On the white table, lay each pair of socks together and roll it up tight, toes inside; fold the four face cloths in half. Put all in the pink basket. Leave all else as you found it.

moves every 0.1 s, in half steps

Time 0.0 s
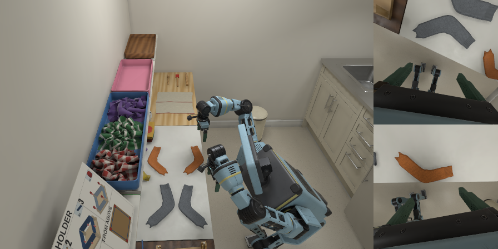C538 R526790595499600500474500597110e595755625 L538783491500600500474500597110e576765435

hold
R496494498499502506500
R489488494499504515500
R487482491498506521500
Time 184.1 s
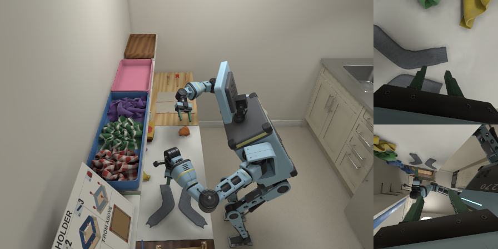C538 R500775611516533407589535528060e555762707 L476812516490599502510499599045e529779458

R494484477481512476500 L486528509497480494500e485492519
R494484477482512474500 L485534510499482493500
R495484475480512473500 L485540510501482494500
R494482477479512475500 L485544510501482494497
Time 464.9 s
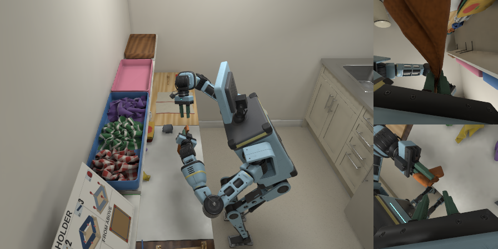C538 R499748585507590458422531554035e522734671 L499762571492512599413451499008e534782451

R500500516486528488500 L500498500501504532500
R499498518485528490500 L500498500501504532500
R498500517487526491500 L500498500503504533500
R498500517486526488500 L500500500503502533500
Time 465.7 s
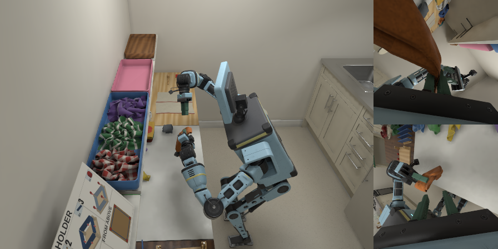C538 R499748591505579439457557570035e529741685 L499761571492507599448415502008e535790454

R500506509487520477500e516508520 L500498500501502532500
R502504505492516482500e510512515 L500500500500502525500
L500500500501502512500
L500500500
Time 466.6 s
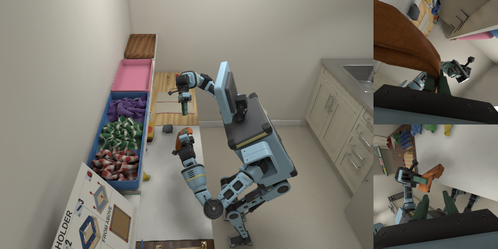C538 R499749592507574434472566570035e532743688 L499761571493505600463407502008e535792455

R500502504494508490500 L500500500501502514500
R499504506490516481500 L500500500501502528500
R500506509488520476500 L501498503503502533500
R501506507490520476500 L502498501503504533500
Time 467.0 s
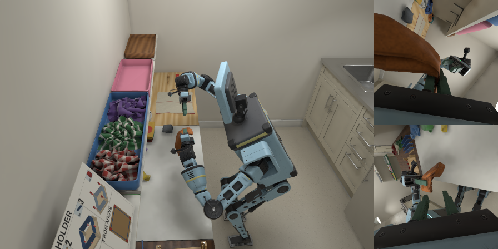C538 R499750594509568428490573568035e533746691 L499761572494503600482402502008e536795457

R501506507490520476500 L500500500501504532500
R499506506488520476500 L500500500500502534500
R498506508488522476500 L500498500502500535500e503508504
R498506508487522477500 L500498500503498533500
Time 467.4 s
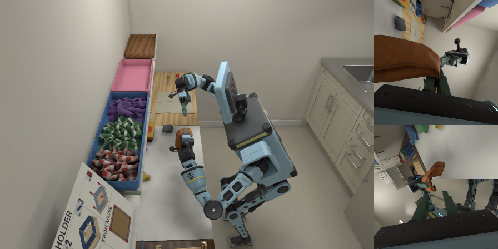C538 R498751595509560421514578561035e537749695 L499761571494501600508400501008e536798458

R501506507489520478500 L500500500501498532500
R501506507490520476500 L500500500501498532500
R498506508488520476500 L500498500503498533500
R498506508487520477500 L500498500503498533500
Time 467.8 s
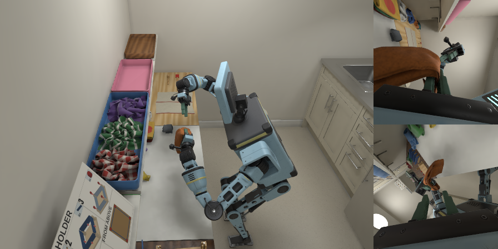C538 R498753597506552415537578550035e541752698 L499761571493498600532405501008e537801460

R499506506488518476500 L500500500501498532500
R499506502489516474504e517504511 L500498500501498532500
R500504500492514473500 L500500500501498532500
R501504498493512471503 L500500500503498533500
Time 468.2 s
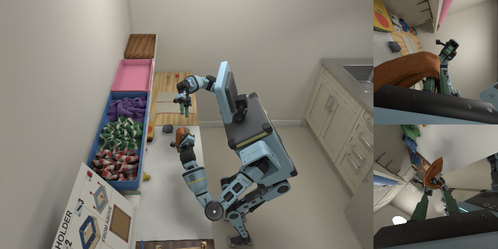C538 R498754597505545411557572539042e545754701 L499761571492496600554416501008e538804461

R502506496491510470500 L500498500503498533500
R500506496491508470503 L499498502501498532500
R500506496491508470500 L499498502500498534500
R501504494491510470503 L498500499502498535500
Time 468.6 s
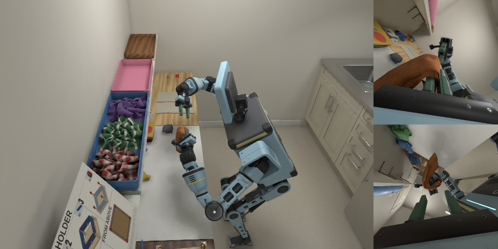C538 R498755596508537408575559530048e545756701 L499760571492493599574433501008e539807464

R501504494491510470500 L500500500503498533500
R503504495492510468500 L502498501501498532500e503510506
R500504496492510468500e502516501 L500498500501498532500
R500504496491510470505 L500498500503498533500
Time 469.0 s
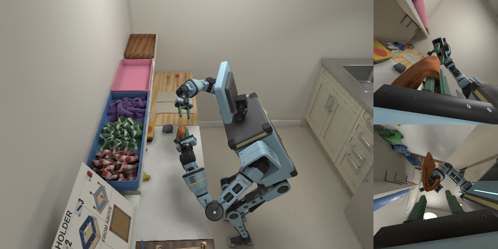C538 R499756595509529405589541521053e546758702 L499760571493491599588453502008e539810466

R500504496491510470500e502524501 L500500500503498533500
R500504496491510470503 L500498500503498533500
R500506496491510470500e504526502 L500500500501498532500
R500506496492508468503 L502500501501498532500
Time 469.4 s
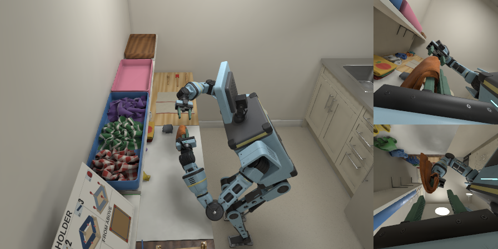C538 R499757594507521403597521512059e547763703 L499760571494488599597476503008e540813469

R500504496492508468500e504522502 L500498500503498533500
R498504495493510471500 L501498498501498532500
R499504497493508478500e503520499 L502500501500498525500
R501502498495506484500 L502500501501498519500
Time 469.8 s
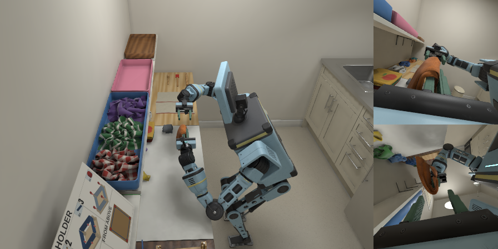C538 R499758593505515401600502505059e547767703 L499760571496486599600497504008e541816471

L500500500
hold
hold
hold
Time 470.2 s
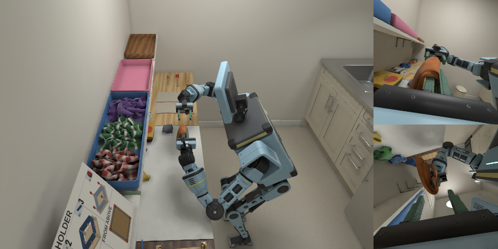C538 R499758593504515401600500504059e548768703 L499760571496486599600500504008e541816472

hold
hold
hold
hold
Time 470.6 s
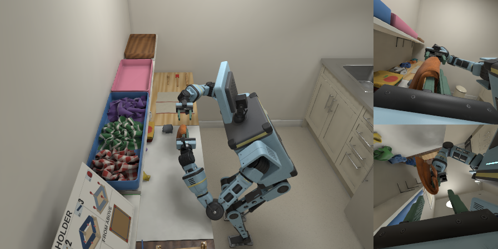C538 R499758593504515401600500504059e548768703 L499760571496486599600500504008e541816472

hold
hold
hold
hold
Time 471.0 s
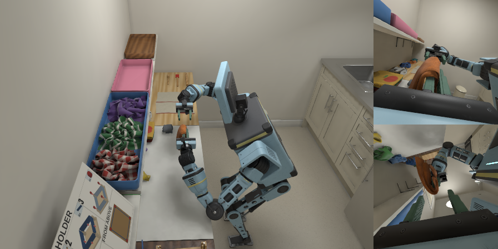C538 R499758593504515401600500504059e548768703 L499760571496486599600500504008e541816472

hold
hold
hold
hold
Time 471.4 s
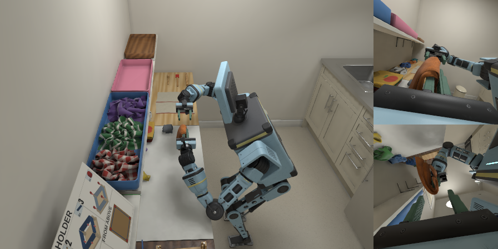C538 R499758593504515401600500505059e548768703 L499760571496486599600500504008e541816472

hold
hold
hold
hold
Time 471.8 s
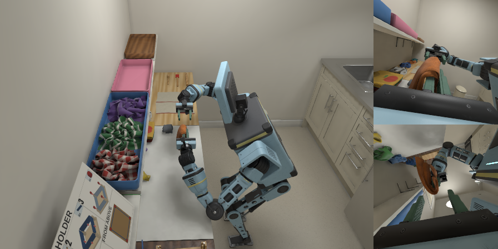C538 R499758593504515401600500505059e548768703 L499760571496486599600500504008e541816472

hold
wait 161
R497506496 L500500500499500493500
R496512495498500499500e492514494 L500500500500502484500
R495516493496500500500e494524494 L500500500497502476500
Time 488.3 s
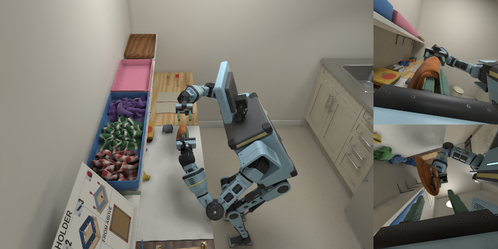C538 R498760592505514401600500505059e547769703 L499760571495487599600491504008e541816471

R493520492496500500500e494526494 L500500500498502470500e494482481
R494520490496500500500e491524491 L502498501497502467500
R494520490496500500500e493524492 L503500499497502467500
R494522490496500500500e495524493 L503500499497502467500
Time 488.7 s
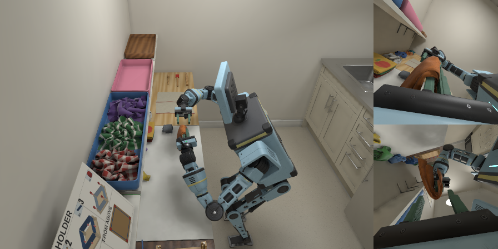C538 R497764590505510401600500505059e546775701 L499760571494490599594467503008e540812467

R493522492496500500500e495524493 L500502500497502467500
R493520492496500500500e494526490 L500500500497502467500
R493520492496500500500e494526490 L502500501497504467500
R494522490496500500500e496524491 L502500501496504469500
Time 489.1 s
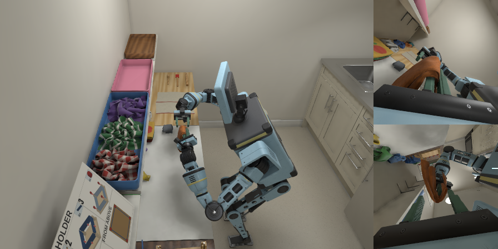C538 R495769588505507400600500505059e545780699 L500760572494493600583445502008e539808464

R494522490496500500500e497528489 L500500500497502467500
R493520492e495528488 L503500499497502467500
R493522492497500501500e495528488 L503502499497502467500
R494522490496500500500e496528486 L502500501497502467500
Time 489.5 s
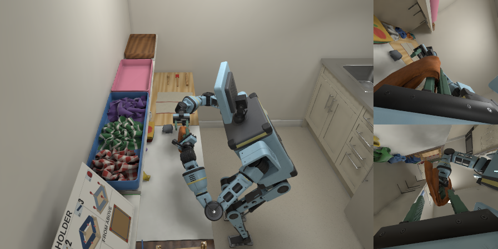C538 R494773586505504400600500505059e544786697 L500760571493496600567426502008e538805462

R494522490496500500500e498528487 L502500501497502467500
R493522492496500500500e498526487 L502500501497502467500
R493520492496500500500e499530486 L503500499496502469500
R495516493e500528487 L503500499497502476500
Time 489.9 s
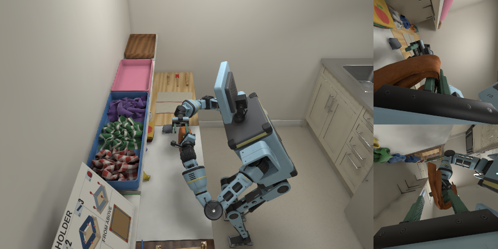C538 R493778584505501400600500505059e544792694 L500760572494500600547412502008e537801460

R497512494497500501500 L500500500498502483500
L500500500500502491500
hold
hold
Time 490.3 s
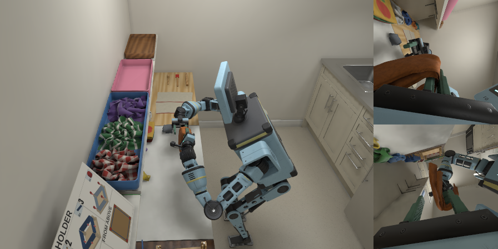C538 R492779584505500400600501505059e544795693 L501760572496500600542409502008e537801460

hold
hold
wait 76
R502502492
R503502481
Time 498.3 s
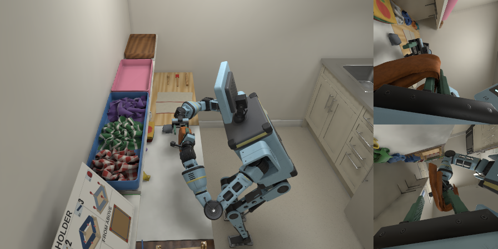C538 R493779582505500400600501505059e543795692 L501760572496500600542409502008e537801460

R504502471501500498500
R505502464
R506504463
R505502462
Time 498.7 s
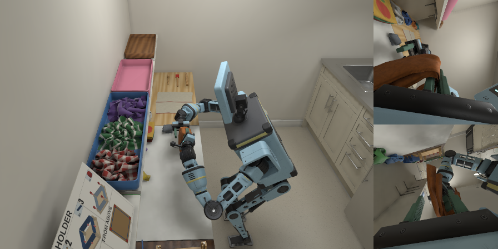C538 R494779575505500400600500505059e540796689 L501760572496500600542409502008e537801460

R502502462
R502502462
R500502462
R500500462
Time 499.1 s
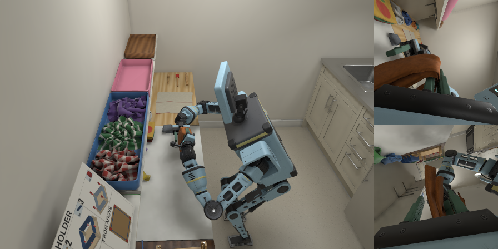C538 R494780566505500400600500505059e535797684 L501760572496500600542409502008e537801460

R501500464
R501500469500502500497
R501500478
R500500487500500500497
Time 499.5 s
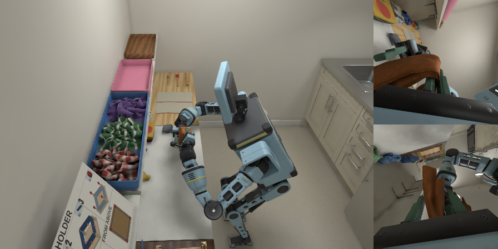C538 R495780560505500400600500505053e532797681 L501760572496500600542409502008e537801460

R501500494
R501500498500500500497
hold
R500500500500500500497
